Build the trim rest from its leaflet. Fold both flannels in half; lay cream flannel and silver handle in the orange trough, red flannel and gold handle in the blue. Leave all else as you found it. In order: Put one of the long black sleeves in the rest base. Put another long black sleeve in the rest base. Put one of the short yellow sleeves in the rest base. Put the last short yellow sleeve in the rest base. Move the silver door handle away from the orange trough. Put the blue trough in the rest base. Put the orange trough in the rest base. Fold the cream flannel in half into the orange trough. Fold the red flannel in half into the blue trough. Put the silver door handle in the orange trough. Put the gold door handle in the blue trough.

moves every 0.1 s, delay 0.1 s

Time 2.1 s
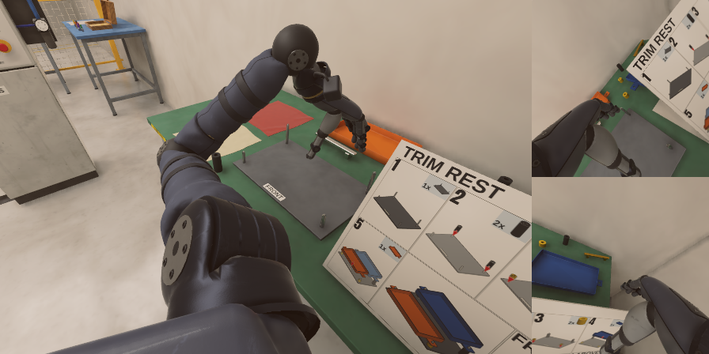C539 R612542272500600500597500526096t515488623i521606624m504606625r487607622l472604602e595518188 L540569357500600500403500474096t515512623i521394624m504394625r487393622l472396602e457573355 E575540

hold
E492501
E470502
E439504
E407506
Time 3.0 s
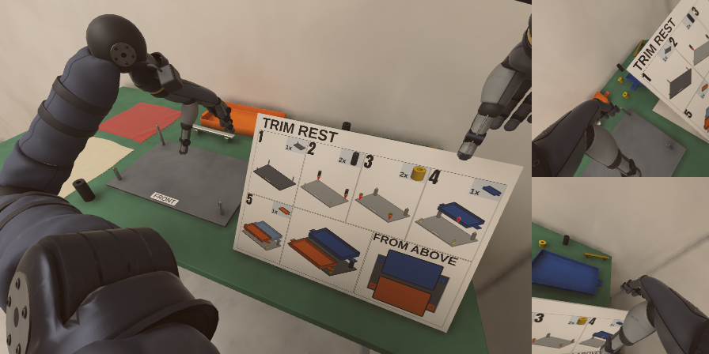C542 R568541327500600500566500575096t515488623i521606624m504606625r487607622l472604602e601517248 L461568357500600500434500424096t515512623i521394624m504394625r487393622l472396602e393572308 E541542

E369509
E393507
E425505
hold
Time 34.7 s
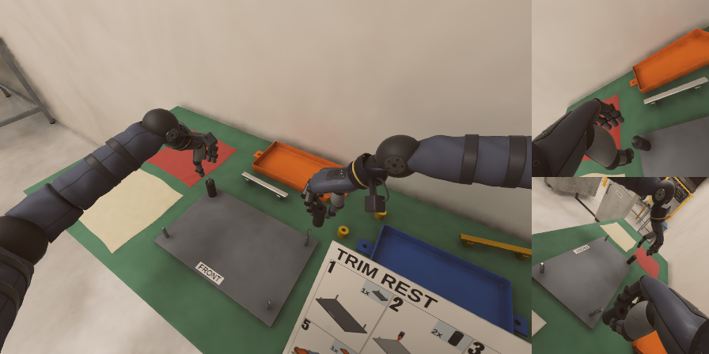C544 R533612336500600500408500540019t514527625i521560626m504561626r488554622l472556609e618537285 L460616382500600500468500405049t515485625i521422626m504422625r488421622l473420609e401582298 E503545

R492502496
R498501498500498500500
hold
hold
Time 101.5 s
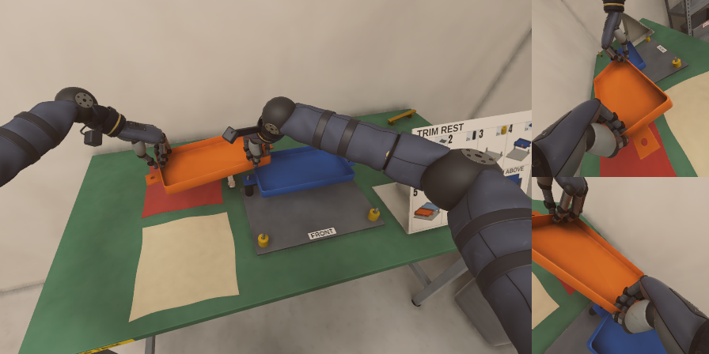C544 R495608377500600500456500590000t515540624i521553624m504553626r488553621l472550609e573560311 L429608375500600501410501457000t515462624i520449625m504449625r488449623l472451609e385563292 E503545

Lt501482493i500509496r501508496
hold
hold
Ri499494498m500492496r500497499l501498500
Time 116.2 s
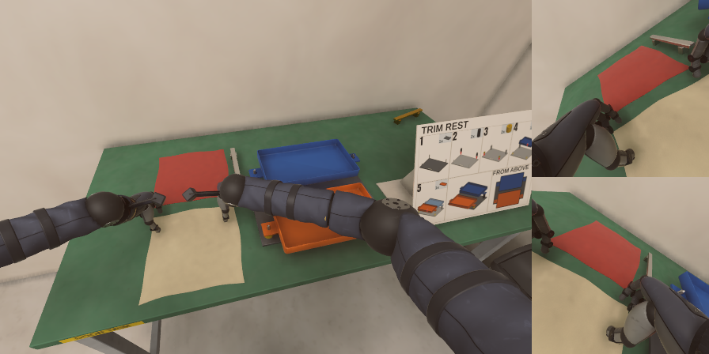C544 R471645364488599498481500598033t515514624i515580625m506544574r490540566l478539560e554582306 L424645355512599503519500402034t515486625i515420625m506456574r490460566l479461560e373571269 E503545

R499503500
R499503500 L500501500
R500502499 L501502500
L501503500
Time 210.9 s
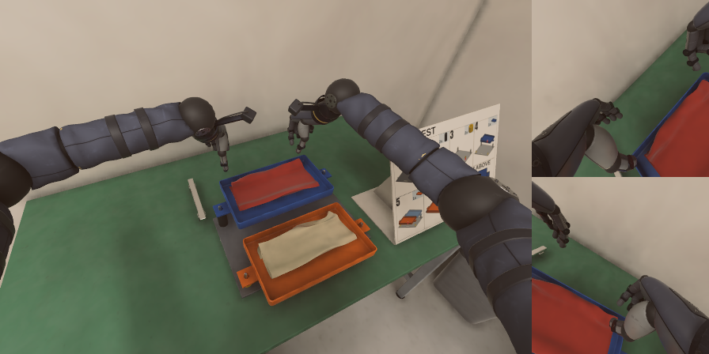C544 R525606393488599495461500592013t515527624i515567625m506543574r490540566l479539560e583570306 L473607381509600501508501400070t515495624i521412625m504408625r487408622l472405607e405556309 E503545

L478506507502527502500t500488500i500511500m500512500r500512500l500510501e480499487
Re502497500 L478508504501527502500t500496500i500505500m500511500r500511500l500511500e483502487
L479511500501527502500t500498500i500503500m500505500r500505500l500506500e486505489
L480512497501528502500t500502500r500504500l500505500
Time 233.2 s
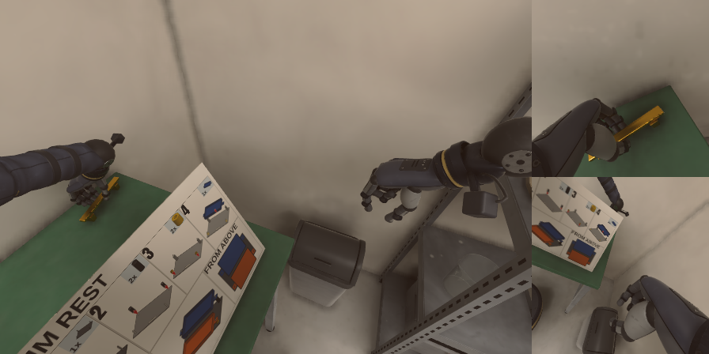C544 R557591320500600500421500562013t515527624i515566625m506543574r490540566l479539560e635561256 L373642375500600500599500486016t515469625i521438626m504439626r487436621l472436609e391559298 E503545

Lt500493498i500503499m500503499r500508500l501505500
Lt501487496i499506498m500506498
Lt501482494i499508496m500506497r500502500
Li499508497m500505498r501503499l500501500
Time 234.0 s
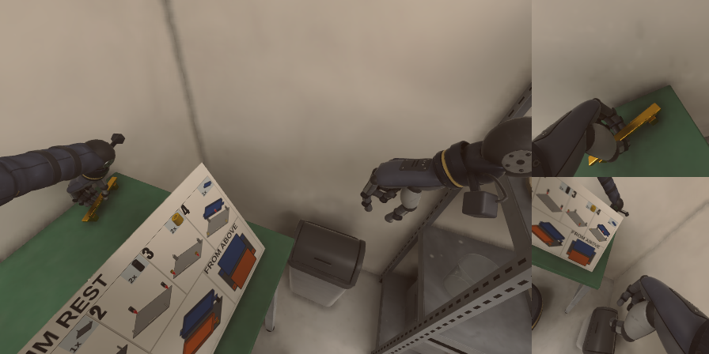C544 R557591320500600500421500562013t515527624i515566625m506543574r490540566l479539560e635561256 L373642375500600500599500485013t516467624i521439625m504440626r488441622l473443609e391559298 E503545

L500498500
L500490500
L500481499
L502472498e492483493
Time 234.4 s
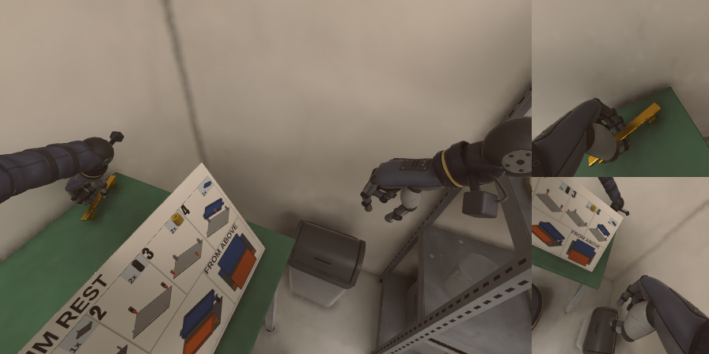C544 R557591320500600500421500562013t515527624i515566625m506543574r490540566l479539560e635561256 L373639374500600500599500486013t516467624i521439625m504440625r488441622l473443609e390558297 E503545

L503465496e491479493
L505459494t499484495
L507456491
L508459490
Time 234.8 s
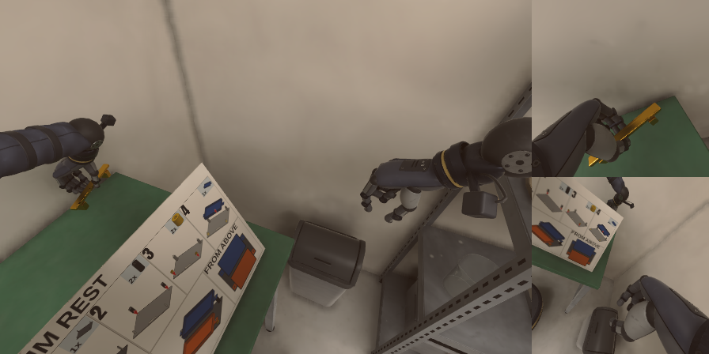C544 R557591320500600500421500562013t515527624i515566625m506543574r490540566l479539560e635561256 L375623372500600500599500486013t516467624i521439625m504440625r488441622l473443609e386550294 E503545

L508464490
L507471492
L505479494
L503489497
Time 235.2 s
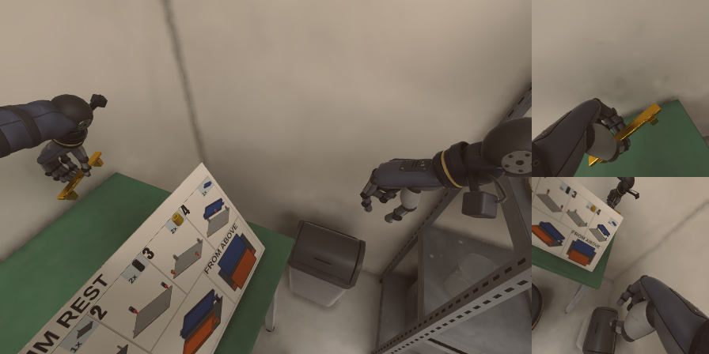C544 R557591320500600500421500562013t515527624i515566625m506543574r490540566l479539560e635561256 L378609368500600500599500486013t516467624i521439625m504440625r488441622l473443609e381544289 E503545

hold
hold
hold
L500499500 B494500506
B483500518
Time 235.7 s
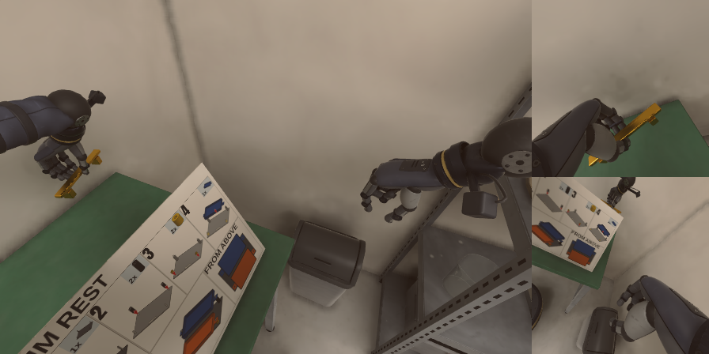C544 R557591320500600500421500562013t515527624i515566625m506543574r490540566l479539560e635561256 L378607368500600500599500486013t516467624i521439625m504440625r488441622l473443609e381543288 E503545

B472499531
L497497494t498484495r500503499 B462498542
R497497495 Le500495499 B452498551
L499498496 B445497557
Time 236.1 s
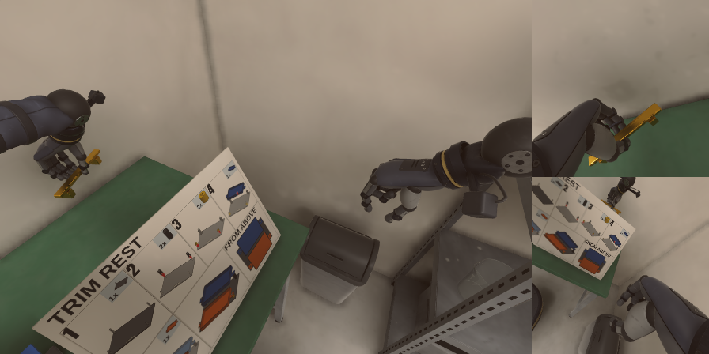C544 R557591320500600499421501562013t515527624i515566625m506543574r490540566l479539560e636561256 L378607368500600499599500486013t516468624i521439625m504440625r487441622l473443609e383543292 E503545

B440497564
R501500499 L500498498 B437496567
B437496568
B438496566
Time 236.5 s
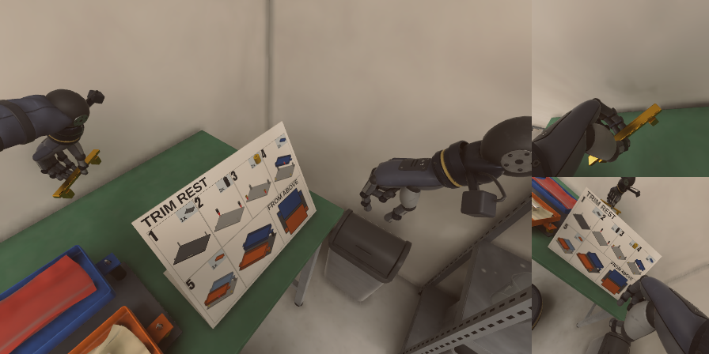C544 R557591320500600500421500562013t515527624i515566625m506543574r490540566l479539560e637561256 L378607368500600500599500486013t515468624i521439625m504440625r487441622l473443609e383542294 E503545

B441497560
B447497554
L504499501 B456498547
R502501502 B465498537
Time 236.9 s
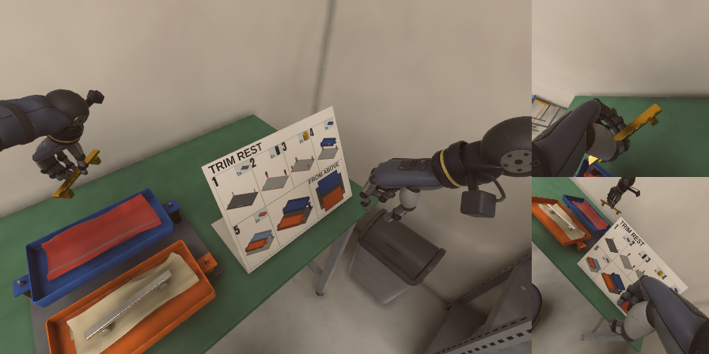C544 R557591320500600500421500562013t515527624i515566625m506543574r490540566l479539560e637561257 L378607368500600500599500486013t515468624i521439625m504440625r487441622l473443609e383542293 E503545

L502501504 B476499525
R502501503 B487499513
R503502502 L503501504
hold
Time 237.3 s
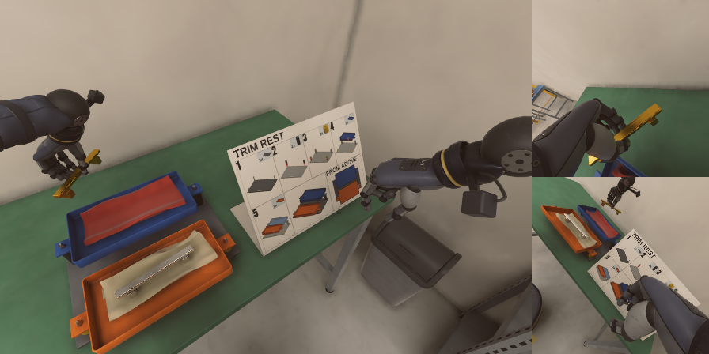C544 R557590320501600500421500562013t515527624i515566625m506543574r490540566l479539560e636561257 L378607368500600500599500486013t515468624i521439625m504440625r487441622l473443609e381542289 E503545

hold
hold
hold
Li500509497r501504498
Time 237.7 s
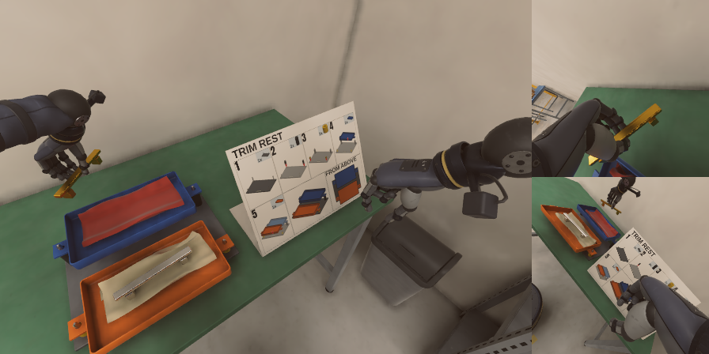C544 R557591320500600500421500562013t515527624i515566625m506543574r490540566l479539560e635561256 L378607368500600500599500486013t515468624i521439625m504440625r487441622l473443609e381542288 E503545

hold
R501500501
hold
hold
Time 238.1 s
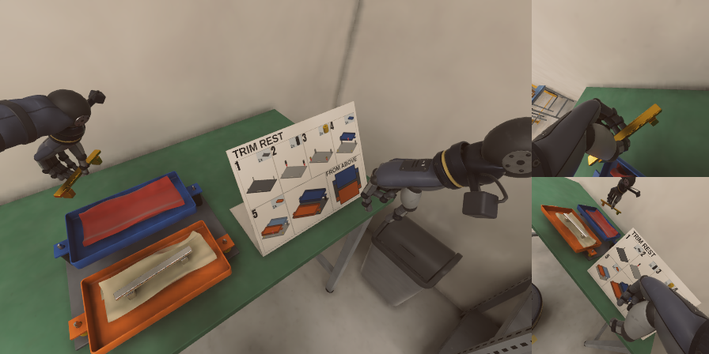C544 R557591320500600500421500562013t515527624i515566625m506543574r490540566l479539560e635561256 L378607368500600500599500486013t515468624i521439625m504440625r488442621l473443609e381542288 E503545

L508500495500506500500
L518502490500513500500
L525503487500517500500
L529503486500519500500
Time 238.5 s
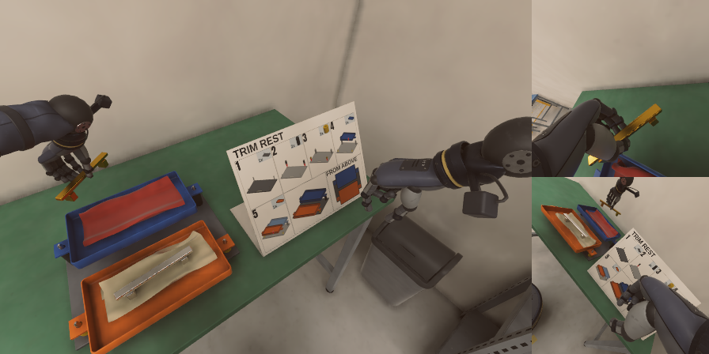C544 R557591320500600500421500562013t515527624i515566625m506543574r490540566l479539560e636561256 L384608365500600500596500473013t515468624i521439625m504440625r488442621l473443609e379542285 E503545

L532504484500522500500
L533505482500524500500
L533504482500524499500e491500484
L532504483500522499500e493499487
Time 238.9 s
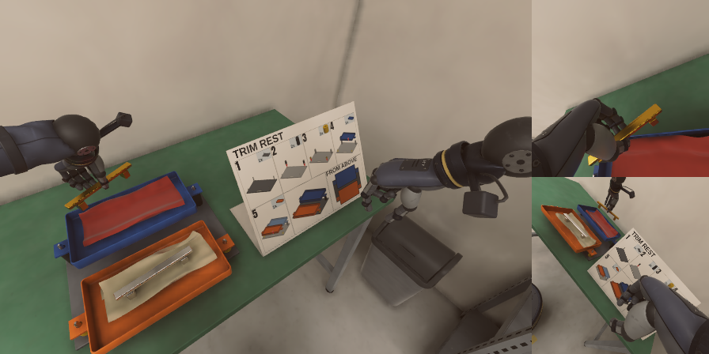C544 R557591320500600500421500562013t515527624i515566625m506543574r490540566l479539560e635561256 L398610358500600500581500442013t515468624i521439625m504440625r488442621l473443609e374543278 E503545

L529504485500520500500
L524504487500517500500
L519503490500513499500
L514502493500510499500
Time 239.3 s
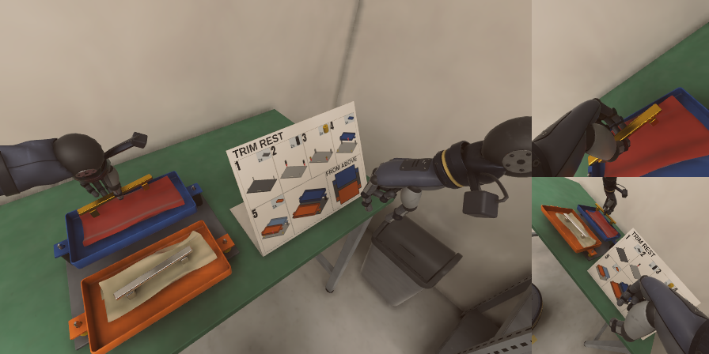C544 R557591320500600500421500562013t515527624i515566625m506543574r490540566l479539560e635561256 L410611352499600500561501421013t515468624i521439625m504440625r488442621l473443609e372543274 E503545

L508501496500506500500
hold
hold
hold
L500508501
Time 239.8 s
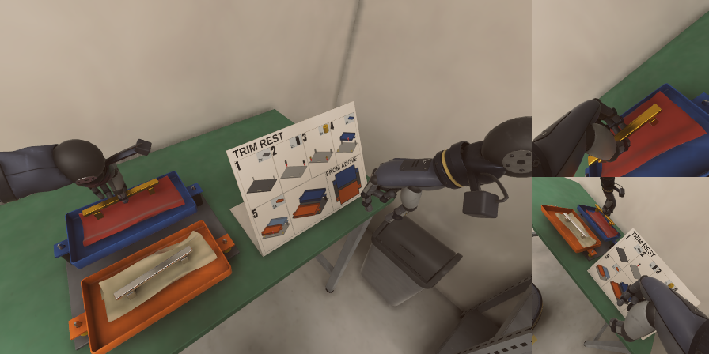C544 R557591320500600500421500562013t515527624i515566625m506543574r490540566l479539560e635561256 L413612350500600500555500417013t515468624i521439625m504440625r488442621l473443609e371544273 E503545

L500516501
L500520500499500499500
L500519500
L500515500
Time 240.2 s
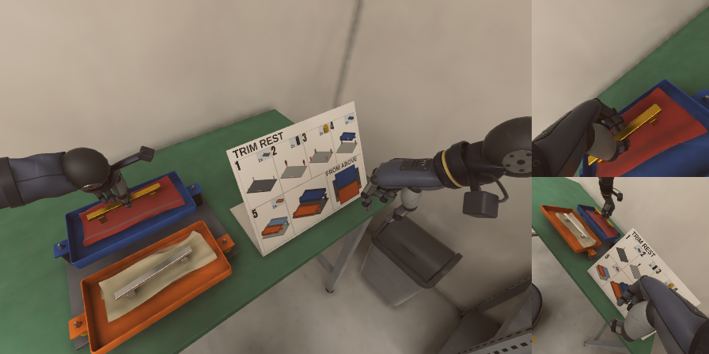C544 R557591320500600500421500562013t515527624i515566625m506543574r490540566l479539560e635561256 L413618350500600500556499417013t515468624i521439625m504440625r488442621l473443609e372545274 E503545

L500510500
L501505500
hold
hold
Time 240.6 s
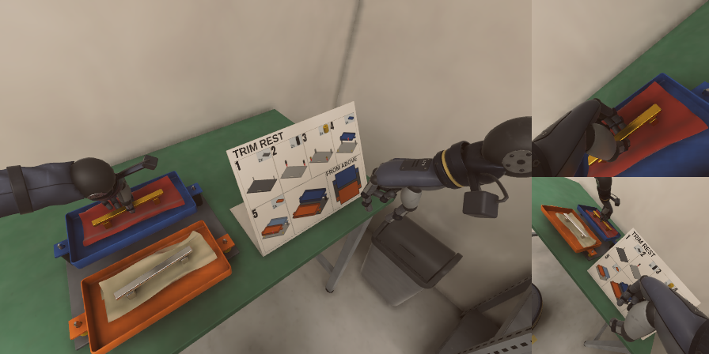C544 R557591320500600500421500562013t515527624i515566625m506543574r490540566l479539560e635561256 L413623350501600499556499417013t515468624i521439625m504440625r488442621l473443609e373547275 E503545

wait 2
Lt498488496i500506498m500503499r500502499
Lt499496499i500502500m500501500r500501500
L500500500t500501500i500499500m500499500r500499500l500499500
Lt500502500i500498500m500498500r500498500l500497500
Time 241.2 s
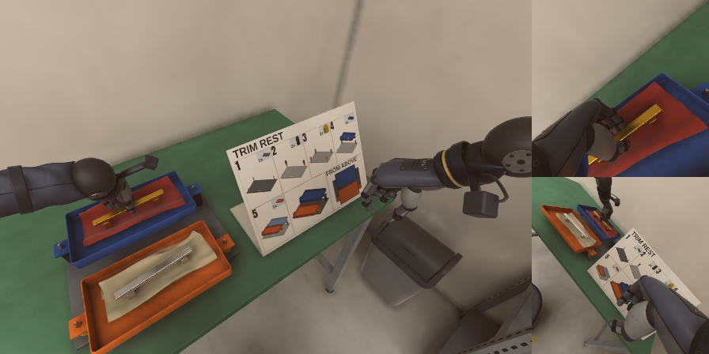C544 R557591320500600500421500562013t515527624i515566625m506543574r490540566l479539560e635561256 L413623350501600499556499417015t515469624i522439626m504440626r488441622l473443609e373547275 E503545

Lt500503500i500497500m500497500r500497500l500496500
Lt500504500i500496500m500495500r500496500l500495500
Lt500511500i500488500m500488500r500487500l498484500
Lt500514500i500485500m500486500r500482500l500484501
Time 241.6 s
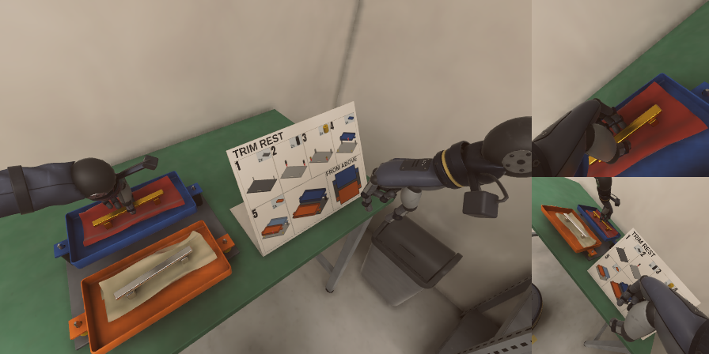C544 R557591320500600500421500562013t515527624i515566625m506543574r490540566l479539560e635561256 L413623351501600499556499417022t515473625i522435626m504435626r488437622l473438609e372547275 E503545

Lm500487500l501485500
Ll501490499
hold
Ll500497500
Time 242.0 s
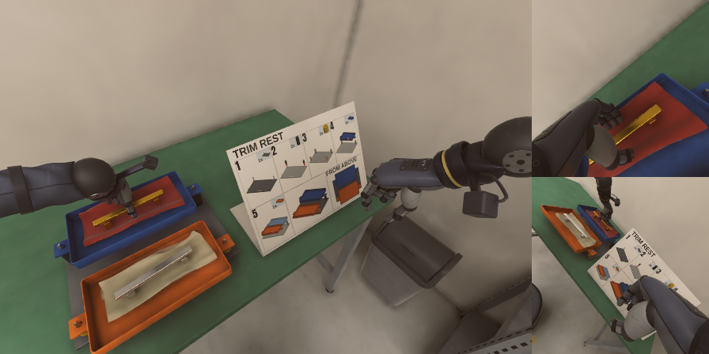C544 R557591320500600500421500562013t515527624i515566625m506543574r490540566l479539560e635561256 L413623351501600499556499417049t515485624i522421626m504421626r488421622l473420609e373547275 E503545

hold
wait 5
L500499500
L500491499e500493499
L500481499500501500500e498492495
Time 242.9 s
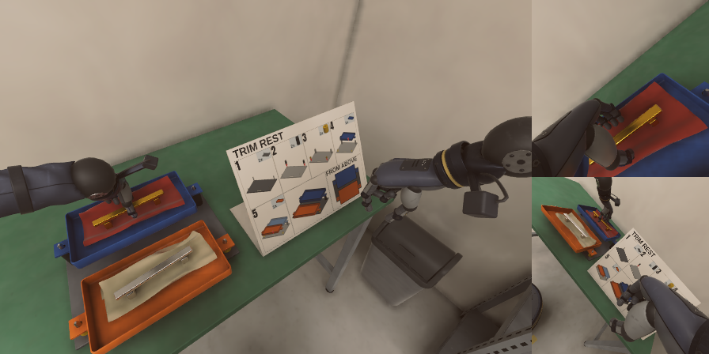C544 R557591320500600500421500562013t515527624i515566625m506543574r490540566l479539560e635561256 L413623350501600499556499417050t515486624i522421626m504421626r488420622l473418609e373547275 E503545

L502471498500504500500e495494489
L503465496500509500500e493494484
L505460494500515500500
L507459493500519500500
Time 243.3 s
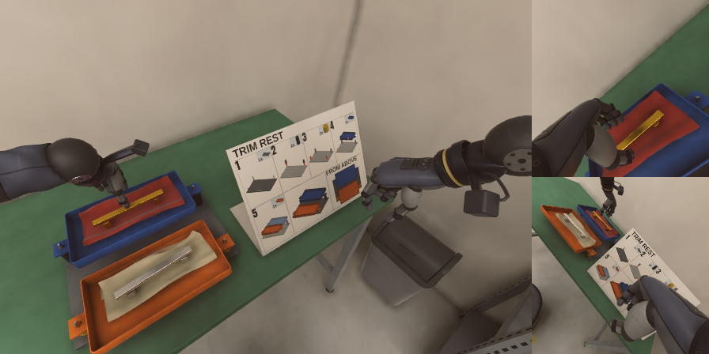C544 R557591320500600500421500562013t515527624i515566625m506543574r490540566l479539560e635561256 L414609349501600500547499412050t515486624i522421626m504421626r488420622l473418609e370544271 E503545

L508464493500520500500
L507470494500519500500
L505477495500515500500
L504484496500511500500
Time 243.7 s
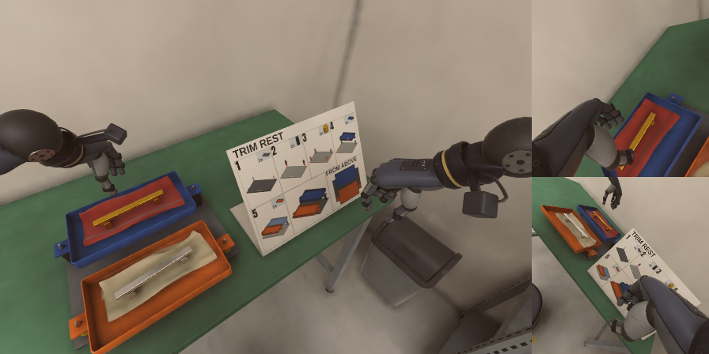C544 R557591320500600500421500562013t515527624i515566625m506543574r490540566l479539560e635561256 L417594346500600500520500402050t515486624i522421626m504421626r488420622l473418609e367543263 E503545

L502491498
hold
hold
hold
hold
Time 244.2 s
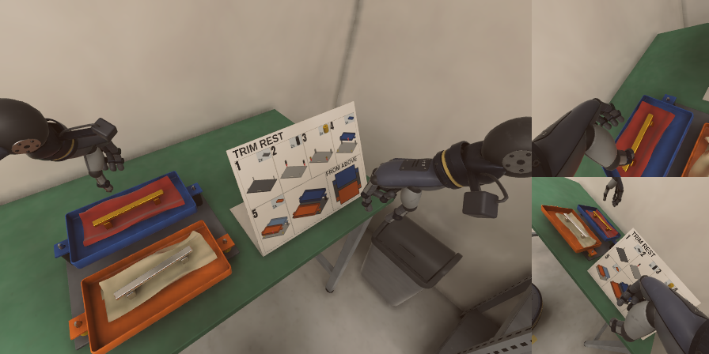C544 R557591320500600500421500562013t515527624i515566625m506543574r490540566l479539560e635561256 L418591346500600500513500401050t515486624i522421626m504421626r488420622l473418609e367543260 E503545

L500500500500501500500
hold
hold
hold
hold
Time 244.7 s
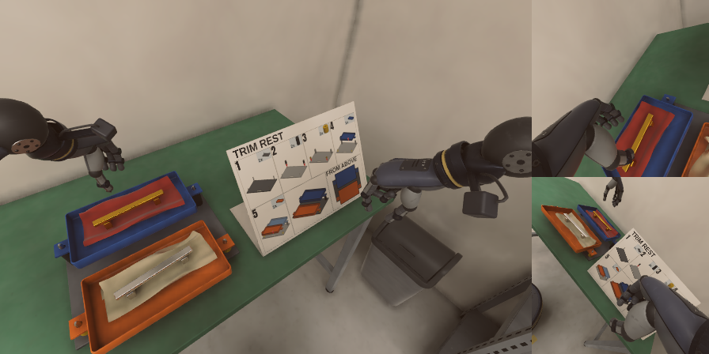C544 R557591320500600500421500562013t515527624i515566625m506543574r490540566l479539560e635561256 L418591346500600500512500401050t515486624i522421626m504421626r488420622l473418609e367543260 E503545

hold
hold
hold
hold
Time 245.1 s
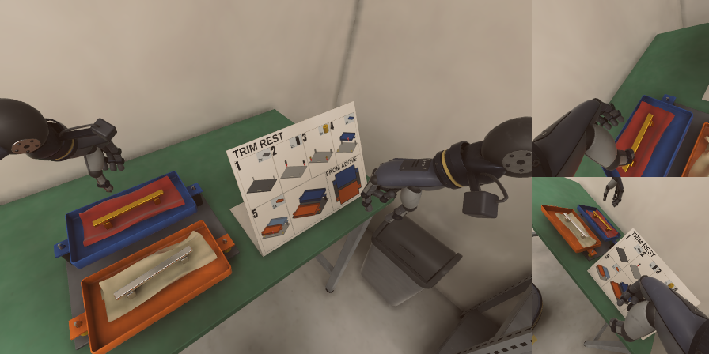C544 R557591320500600500421500562013t515527624i515566625m506543574r490540566l479539560e635561256 L418591346500600500512500401050t515486624i522421626m504421626r488420622l473418609e367543260 E503545

hold
hold
hold
hold
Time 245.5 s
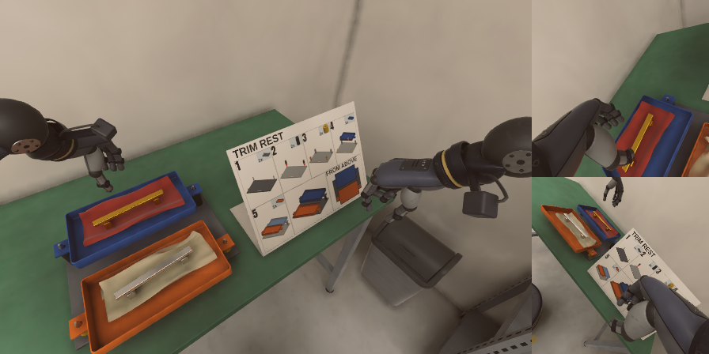C544 R557591320500600500421500562013t515527624i515566625m506543574r490540566l479539560e635561256 L418591346500600500512500401050t515486624i522421626m504421626r488420622l473418609e367543260 E503545

done
